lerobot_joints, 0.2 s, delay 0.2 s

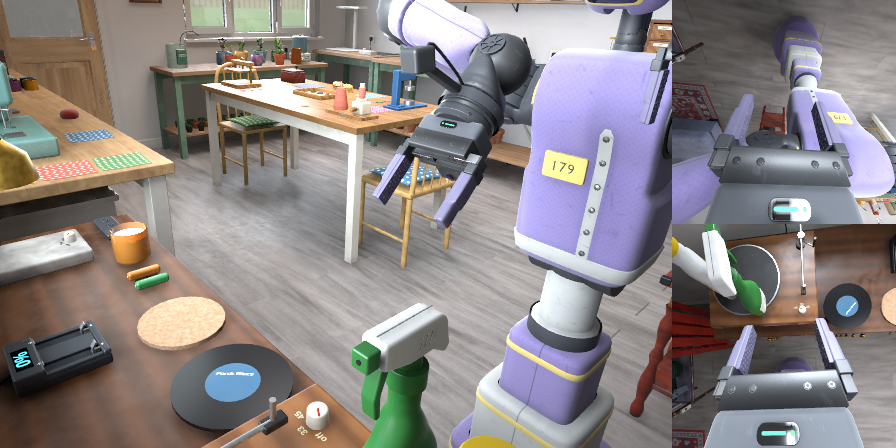R joints 125 21 -111 107 -111 68 -90, 441 -14 342, 71 3 -70, 5 -100 0, 68. L joints 153 52 -101 122 -40 102 -108, 210 141 427, 0 0 -100, 0 -100 0, 68. Torso joints 417. Camera 796 277 518, -60 -69 -41, -76 65 3
{"right_j1.pos": 125.4, "right_j2.pos": 21.1, "right_j3.pos": -111.1, "right_j4.pos": 107.0, "right_j5.pos": -111.1, "right_j6.pos": 67.8, "right_j7.pos": -89.7, "right_grip.pos": 100, "left_j1.pos": 152.9, "left_j2.pos": 52.5, "left_j3.pos": -100.8, "left_j4.pos": 122.5, "left_j5.pos": -39.9, "left_j6.pos": 101.8, "left_j7.pos": -108.0, "left_grip.pos": 100, "t1.pos": 417.0}

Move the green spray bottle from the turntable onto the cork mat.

{"right_j1.pos": 118.1, "right_j2.pos": 1.3, "right_j3.pos": -113.8, "right_j4.pos": 93.3, "right_j5.pos": -131.6, "right_j6.pos": 69.2, "right_j7.pos": -74.8, "right_grip.pos": 100, "left_j1.pos": 153.0, "left_j2.pos": 52.3, "left_j3.pos": -100.7, "left_j4.pos": 122.5, "left_j5.pos": -39.7, "left_j6.pos": 101.8, "left_j7.pos": -107.9, "left_grip.pos": 100, "t1.pos": 417.0}
